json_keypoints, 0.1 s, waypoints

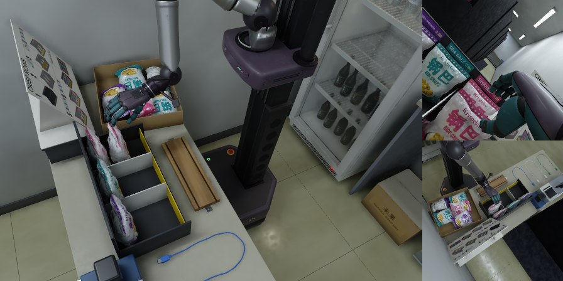R 586 52 1048, 53 -2 -85, 81 28 51, 55, tips 15 12 124, 21 82 125, 4 82 125, -13 83 121, -27 85 109. Base. Camera 683 838 1896, -32 -55 -77, -90 42 8
{"arm": {"points": [521.4, 53.9, 1149.8, 554.8, 41.3, 1029.2, 616.2, 62.6, 1067.6], "thumb": [14.7, 11.7, 123.7], "index": [21.3, 82.1, 125.2], "middle": [3.9, 82.2, 125.0], "ring": [-12.9, 83.0, 121.3], "little": [-27.4, 84.9, 109.2]}, "base": [0.0, 0.0, 0.000]}

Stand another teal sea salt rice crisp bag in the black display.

{"arm": {"points": [513.0, 53.2, 1165.4, 544.8, 40.3, 1043.8, 609.1, 62.6, 1083.9], "thumb": [14.8, 9.5, 123.7], "index": [21.2, 84.0, 125.2], "middle": [3.9, 84.1, 124.9], "ring": [-12.9, 84.8, 121.3], "little": [-27.3, 86.9, 109.1]}, "base": [-0.1, 0.1, 0.000]}
